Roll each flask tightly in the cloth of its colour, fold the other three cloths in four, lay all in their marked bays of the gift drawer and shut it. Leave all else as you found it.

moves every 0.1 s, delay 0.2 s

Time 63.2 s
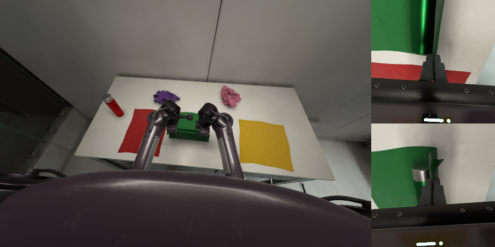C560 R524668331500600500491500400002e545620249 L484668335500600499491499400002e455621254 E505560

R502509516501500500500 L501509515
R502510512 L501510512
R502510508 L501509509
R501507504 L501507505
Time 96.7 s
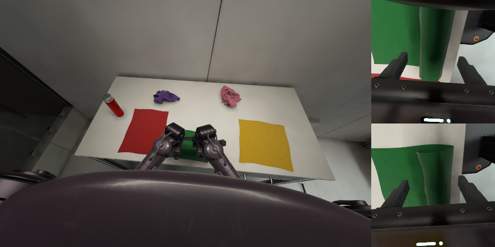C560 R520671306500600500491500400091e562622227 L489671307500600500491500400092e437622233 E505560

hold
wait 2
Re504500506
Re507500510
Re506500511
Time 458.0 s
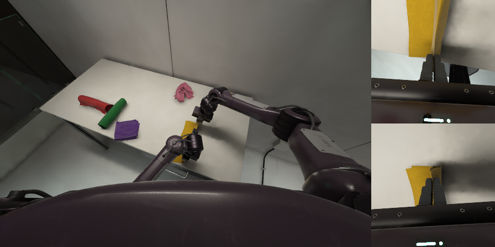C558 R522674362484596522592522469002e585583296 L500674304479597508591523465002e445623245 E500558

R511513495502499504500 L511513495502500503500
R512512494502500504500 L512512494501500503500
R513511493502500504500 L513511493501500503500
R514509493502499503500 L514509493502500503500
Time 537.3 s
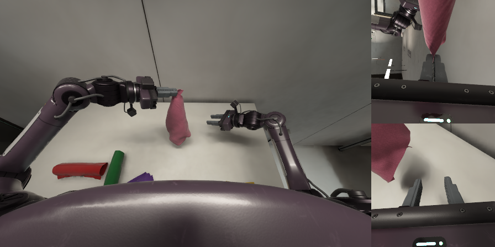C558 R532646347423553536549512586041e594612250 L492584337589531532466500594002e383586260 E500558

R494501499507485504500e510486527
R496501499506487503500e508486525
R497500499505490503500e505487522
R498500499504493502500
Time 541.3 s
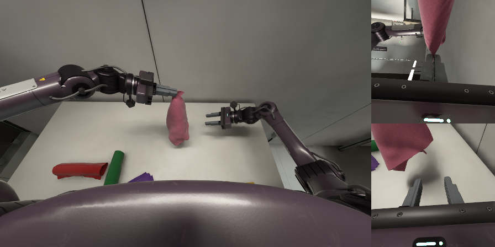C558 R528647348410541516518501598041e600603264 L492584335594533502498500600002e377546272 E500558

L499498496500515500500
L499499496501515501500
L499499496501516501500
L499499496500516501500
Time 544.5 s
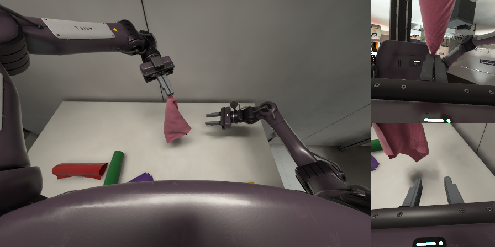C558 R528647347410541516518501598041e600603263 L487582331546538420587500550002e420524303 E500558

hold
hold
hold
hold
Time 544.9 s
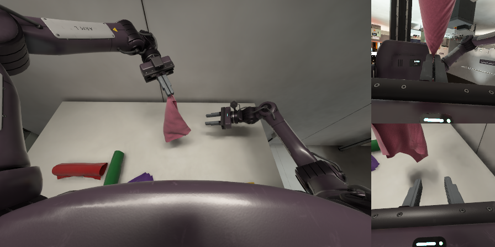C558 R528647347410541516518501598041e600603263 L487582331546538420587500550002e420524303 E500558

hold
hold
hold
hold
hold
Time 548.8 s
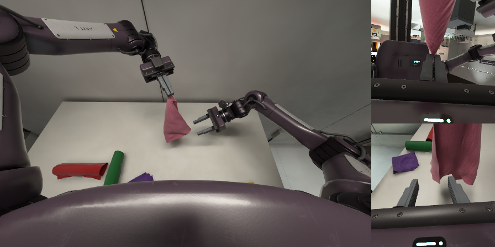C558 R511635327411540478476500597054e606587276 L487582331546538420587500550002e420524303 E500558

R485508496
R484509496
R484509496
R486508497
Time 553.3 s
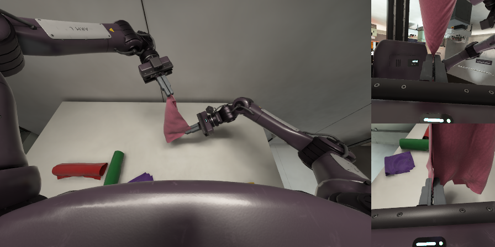C558 R501642326412543481478498598002e602591276 L487582330552538423583501556002e413524301 E500558

R506495502506506494500 L493500496500483499500
R506494502506506494500 L492500497500483500500
R507494502506506495500 L493500498500482500500
R508495503506506495500 L494501499500482500500
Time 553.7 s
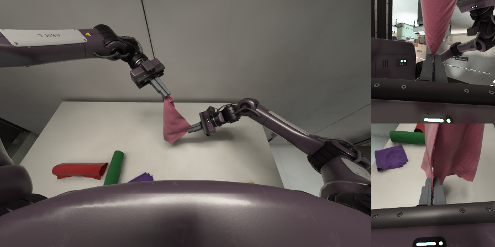C558 R504640327415552493486491599002e608589272 L484582329569537438567500574002e398528292 E500558

R508495503506506495500 L494501499500482500500
R507494502506505495500 L494501499500482500500
R507493501506505494500 L494501499500483500500
R508493501506506494500 L494501499500483500500
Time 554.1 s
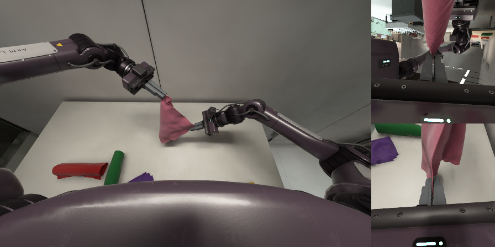C558 R507638329419558505494483598002e612587268 L481583330584537459544500590002e384534281 E500558

R508493501507506494500 L495501500499482500500
R508493501507505494500 L495502500498482500500
R508493501506504494500 L494502500497483501500
R508493501506503494500 L494503500496484502500
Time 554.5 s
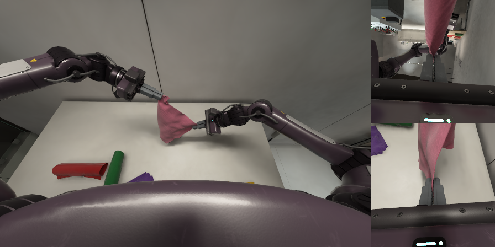C558 R510635330426565518500474596002e616584265 L479584330591537483518501598002e376540268 E500558

R508493501507503494500 L494504500495484502500
R509492501507503494500 L494504500495483502500
R509491500507503493500 L494504500495483502500
R509491500507503493500 L493505500495483502500
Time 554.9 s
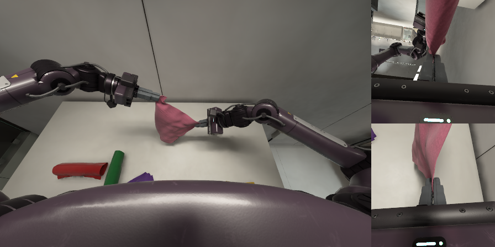C558 R514632331433569528502464593002e618581263 L476586331592539504492508599002e372544258 E500558

R508491501506503494500 L493506500496483502500
R508491501506503494500 L494506500496483501500
R507491501507503493500 L495506500495483501500
R507491501507503493500 L495506501495483502500
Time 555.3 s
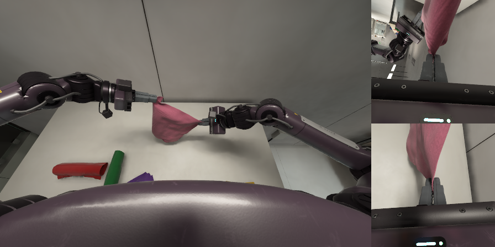C558 R518628332442572538502455589002e620578263 L473588332587543525466515593002e370547249 E500558

R507491500507503494500 L496505501495484502500
R506491500506503494500 L496505501495484502500
R505491501506504494500 L497506500494483501500
R503491501506504494500 L498506500494484499500
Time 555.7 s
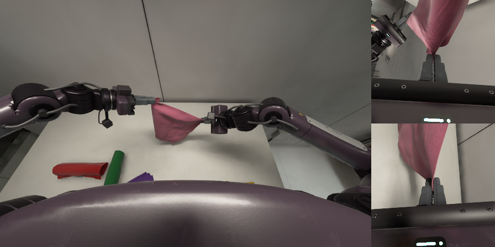C558 R521624333452573548501446584002e621577263 L470591333577547543443521580002e369548244 E500558

R503492500505504494500 L499505501493485497500
R503493500504504495500 L499505501493485496500
R503493500504504496500 L499505501493484496500
R503492500504504496500 L499506499492484495500
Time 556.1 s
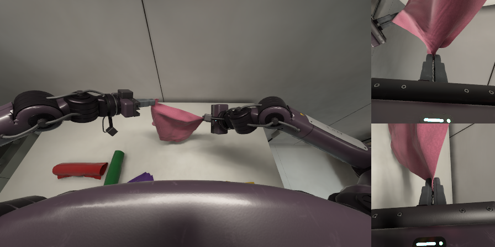C558 R522620333461573556501439579002e619577266 L469594334566551555426530561002e369549243 E500558

R503492500504505495500 L499506499493485495500
R503492500504505495500 L499505500493485496500
R502493500504504495500 L498505500492485496500
R502492500504504495500 L498506500492485496500
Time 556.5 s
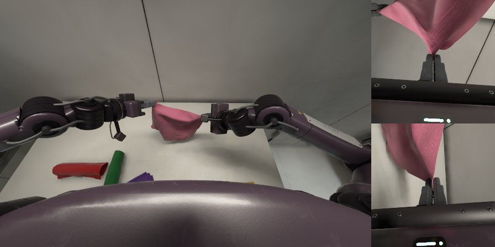C558 R523617334471572563501434576002e616579270 L469597334556553564417541538002e369548246 E500558

R503492500504505495500 L499506500493485496500e503493520
R503492500504505496500e486498521 L499506500493485496500e504490522
R500492499504504496500e488481529 L499506500493484496500
R500491500504504496500e487463536 L500506499492485496500
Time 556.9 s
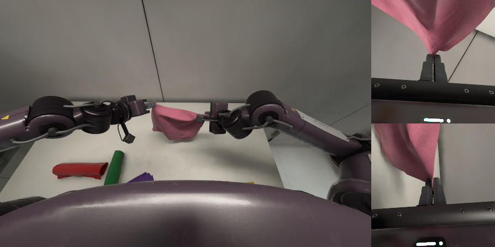C558 R524614334480570569502430571002e611579278 L468599335544558569414550513002e370546253 E500558

R496492499503503497500e485451538 L500506499493487496500
R497494498502502497500e482441533 L499505500494489497500
R505494499503504496500e479433528 L499504499495489497500
R505494499503505496500e469428524 L499505499494487496500
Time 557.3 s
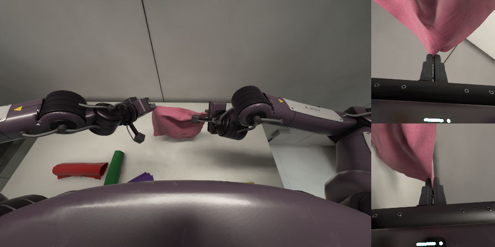C558 R523611334486566573501426567002e604559293 L467603335532563571417555489002e374541263 E500558

R506492500503505495500e459426519 L500505499494486496500
R507492501503505495500e461441511 L500505500494488497500
R505493500503504496500e470462505 L500504500495490497500
R503495499e479478501 L501502499497493498500
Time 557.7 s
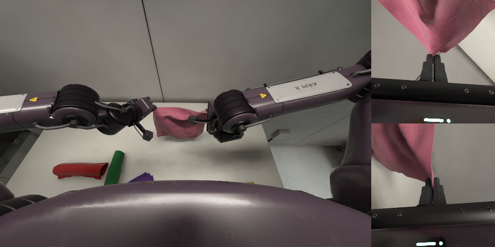C558 R525608335496563577500422563002e589529301 L467605335523568570425558469002e380537274 E500558

R502497499501501499500e488489500 L501501498498496499500
hold
hold
R500499498500500500500
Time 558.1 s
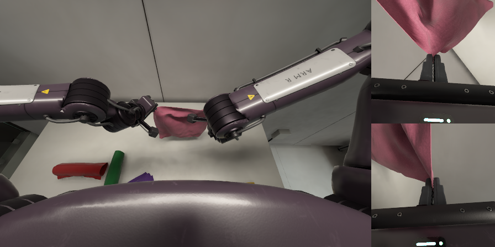C558 R526606335500561579500421561002e582522302 L467606335518570569429558459002e382535278 E500558

hold
hold
hold
hold
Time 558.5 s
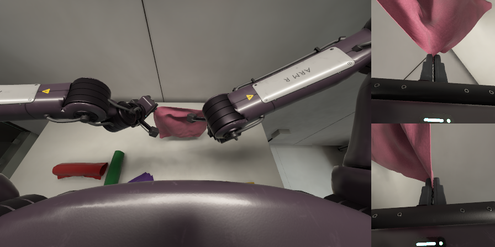C558 R526606335500562579500421562002e582522302 L467606335518570569429558459002e382535278 E500558

R501500498
R502500497 L503499499
hold
hold
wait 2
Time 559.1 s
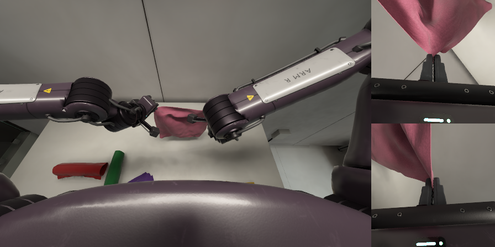C558 R526607335500562579500421562002e582522302 L467606335518570569429558459002e383535279 E500558

hold
L501499498
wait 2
B498502495
B493505485
B487508474
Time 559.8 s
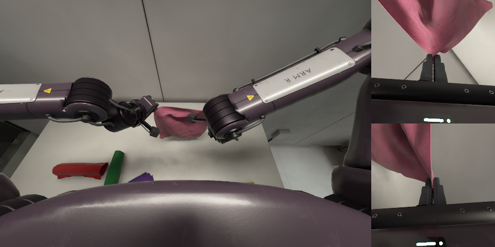C558 R526607335500562579500421562002e582522302 L467606335518570569429558459002e383535278 E500558

B482512463
R500498495501500500500 B477515453
B473518445
B471521438
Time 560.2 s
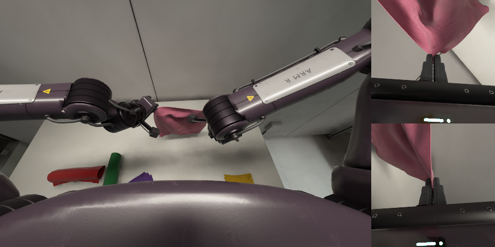C558 R526606335500561579500421561002e582522301 L467606334518570569429558459002e382535278 E500558

B468523431
B466524427
B465525425
B465526424
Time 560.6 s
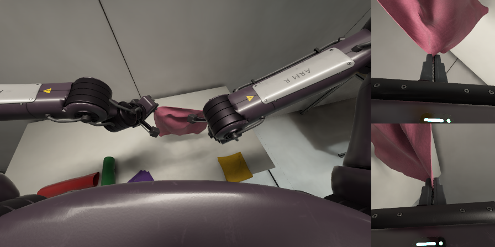C558 R526607335500561579500421561002e582522302 L467606335518571568429558459002e383535278 E500558

B465526425
B466525427
B468523432
B471521437
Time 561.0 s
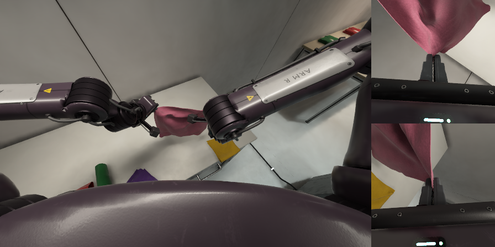C558 R526606335500561579500421561002e582523302 L467606335518570569429558459002e383535279 E500558

B474518444
B478515453
B482512463
B487508473
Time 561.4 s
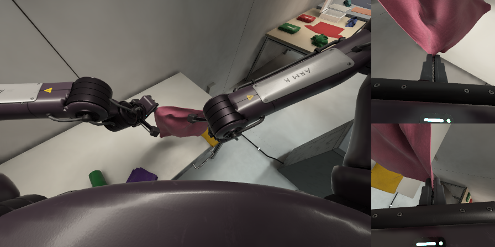C558 R527606336500561579500421561002e583523303 L468606336518570569429558459002e383535280 E500558

B493505484
R501500499
hold
hold
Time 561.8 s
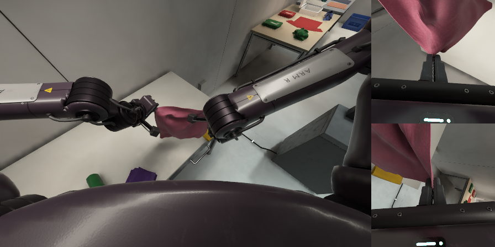C558 R526606336500561579500421561002e583523303 L468606336518570569429558459002e383535280 E500558

hold
hold
hold
hold
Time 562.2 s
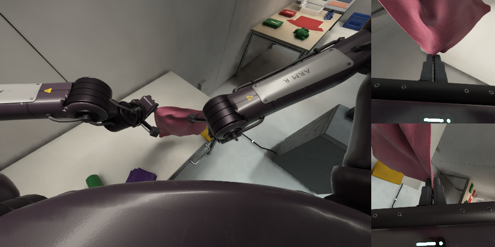C558 R526607335500561579500421561002e582522302 L467606335518571568430558459002e383535278 E500558

hold
hold
hold
hold
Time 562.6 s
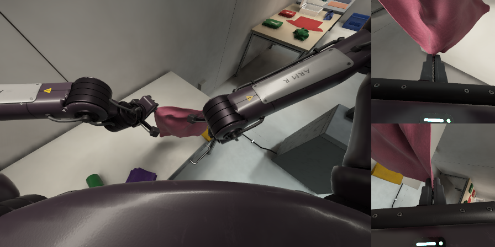C558 R526607335500561579500421561002e582522302 L467606335518570569430558459002e383535279 E500558

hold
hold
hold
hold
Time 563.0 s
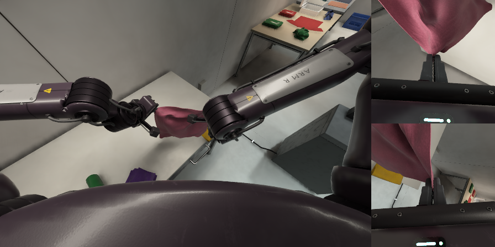C558 R526607335500561579500421561002e582522302 L467606335518570569429558459002e383535279 E500558

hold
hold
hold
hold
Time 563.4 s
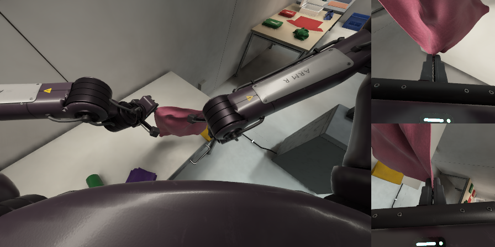C558 R526607335500561579500421561002e582522302 L467606335518570569429558459002e383535279 E500558

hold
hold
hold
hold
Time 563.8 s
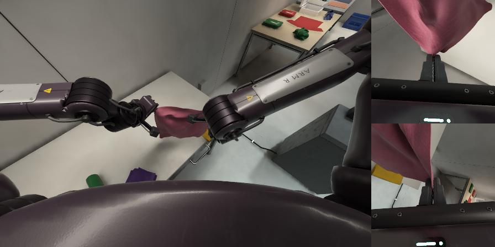C558 R526607335500561579500421561002e582522302 L467606335518570569429558459002e383535279 E500558

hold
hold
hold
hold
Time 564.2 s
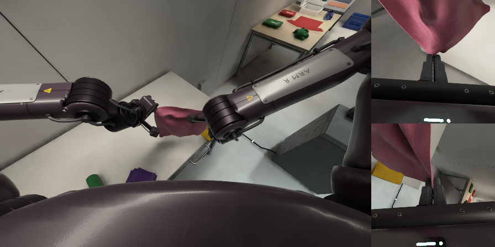C558 R526607335500561579500421561002e582522302 L467606335518570569429558459002e383535279 E500558

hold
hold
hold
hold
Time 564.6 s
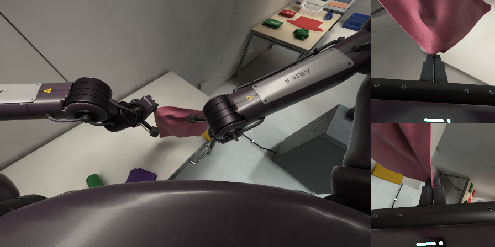C558 R526607335500561579500421561002e582522302 L467606335518570569429558459002e383535279 E500558

Re499497499 L501499501
R500499499500501500500 L502499504500501500500
R499499499499503501500e492493500 L504499508499502500500
R499500500498504501500e488491499 L505499513499503500500
R498500501498506501500e487492501 L506499518499504500500
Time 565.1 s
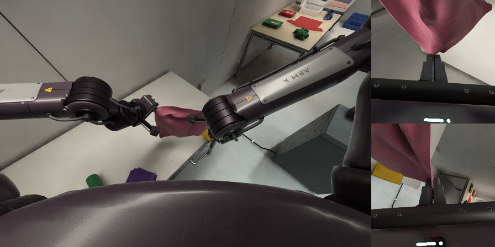C558 R526607335501561579500421561002e580520302 L468606337519571568429558460002e383535279 E500558

R498500501497507501500e486492500 L507499522499505500500
R498500501497507501500 L507499524498506500500
R498500500497508501500e484493500 L506499524498506500500
R497500499497509501500e480489499 L506499524498506500500
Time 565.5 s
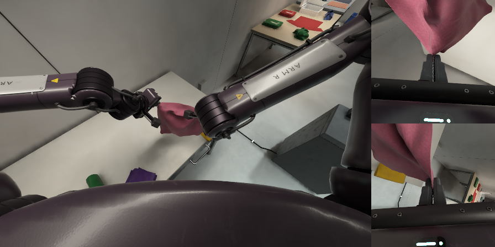C558 R525607336507564576507423564002e573516302 L470607346523572565426557463002e385535281 E500558

R497500499497510502500e480487497 L506500524498507500500
R496500499496510502500e480488496 L505500524497508500500
R496500499496511502500e479488495 L504500523497508500500
R496500499496512502500e480490495 L503500522497508500500
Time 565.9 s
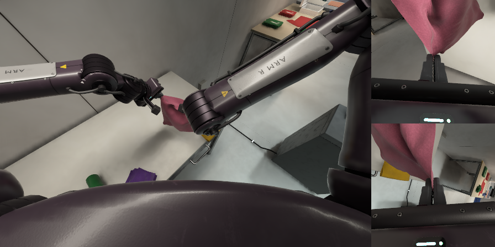C558 R524607337516568571518427566002e564511301 L473607358529575559423555469002e388535285 E500558

R495501497495512502500e481491495 L503500520497508500500
R495501496495512502500e481492495 L503500517497508500500
R496501496496512502500e481493494 L502501514497509500500
R496500495496512502500e482493494 L501501511497509500500
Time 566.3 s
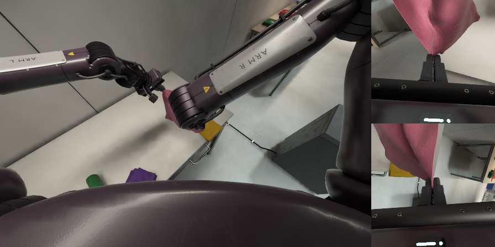C558 R521608336526574562532432566002e554506298 L474607368536578551419554476002e391535288 E500558

R495500493495512502500e483494494 L500500508497508500500
R495501492495512502500e483495493 L500500506497508500500
R496501492495512502500e484496493 L501502503497508501500
R495502491495511502500e486497495 L500503500497507501500
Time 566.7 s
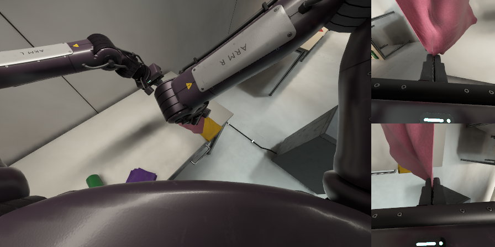C558 R519608334535578551547438563002e546503295 L474608373543580542417553484002e394535291 E500558

R493505488496508503500e490501499 L498504496497504502500
R490510486496505503500 L493510490497500503500
R488515484496502503500 L489515485497497503500
R487518484497500503500 L486518484497496503500
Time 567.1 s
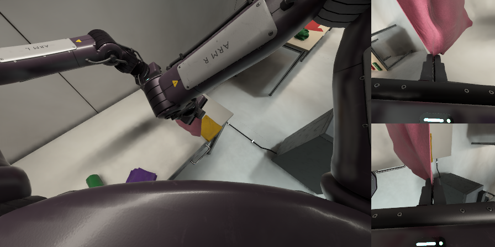C558 R515610330539583540558444560002e541503294 L473610373544583534414550488002e395535292 E500558

R487519484498499503500 L486518483498497503500
R487519485498500503500 L486518484498497504500
R488519485497500504500 L488519484497496504500
R489519485496500504500 L488520485496496504500
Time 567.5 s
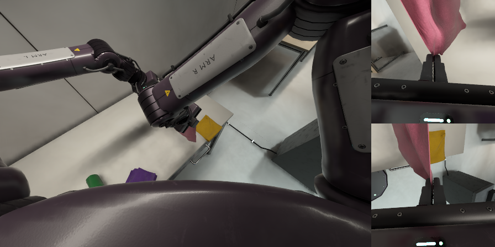C558 R509619324535586536560449562002e537509297 L466619366539586533413546482002e391537289 E500558

R489520484496500504500 L488520485496497504500
R488520485496500504500 L488520485496497504500
R487520485496500504500 L487520485496497504500e501501501
R487520484496500505500e497519508 L487520485496497505500e501501502
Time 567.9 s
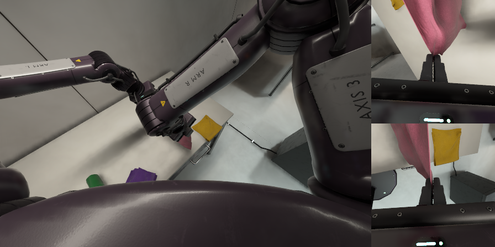C558 R503628318531590531563456564002e534515300 L460628360532590530412539475002e390540288 E500558

R488520484496500505500e502523511 L488519485496498505500e501504502
R488520485495500505500e502523510 L488520484495498505500
R488520485494500505500e500519507 L487519485495499506500
R487519484494500506500e503522508 L487520485495500506500
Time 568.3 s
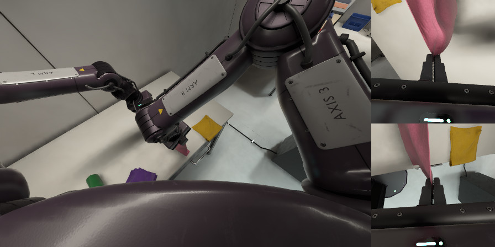C558 R497637312525594525566465567002e534524303 L454637354525594525410532469002e390540288 E500558

R486520484495500506500e505526509 L487520484495500506500
R488519485495500506500e504525507 L487519484495500505500
R488518485495500505500e506525507 L488517485495500505500
R490515487496500505500e506526506 L490515487495500505500e503509504
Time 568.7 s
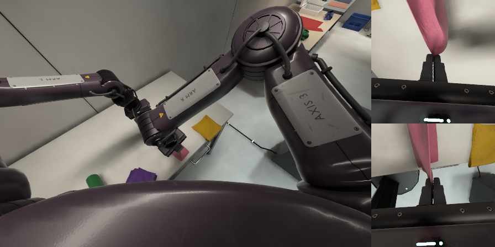C558 R491646305517597517568476569002e535534307 L448646347516597517408521466002e391542289 E500558

R493512490497500504500e505520504 L492512490496500504500e501512502
R495508493498500503500e503514502 L495508493
R497505494498500502500e504511502 L497504495499500502500
Re502506501 L499501496
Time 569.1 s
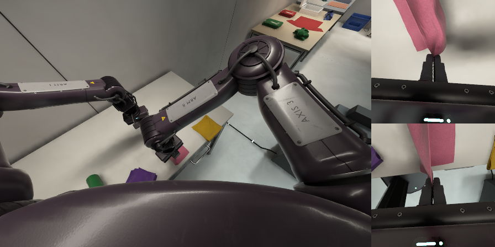C558 R486653301511599511569485571002e537543308 L443653342511599511407514465002e391546289 E500558

hold
hold
hold
hold
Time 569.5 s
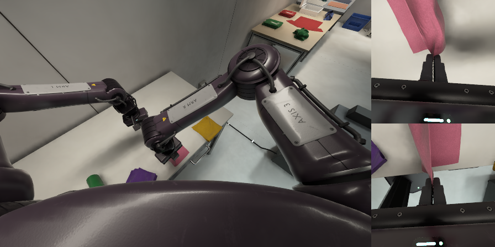C558 R486655300510599510569486571002e538545309 L443655342509599510407512465002e391546290 E500558

hold
hold
R502499499
hold
R501499500
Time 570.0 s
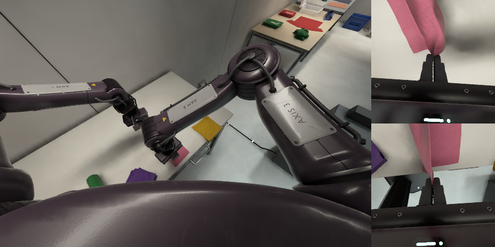C558 R486655300510599510569486571002e538544309 L443655342509599510407512465002e391546290 E500558

hold
R501499499
hold
L501499499
R502501499 L502500500
R503502500499500502500 L503502501499501501500
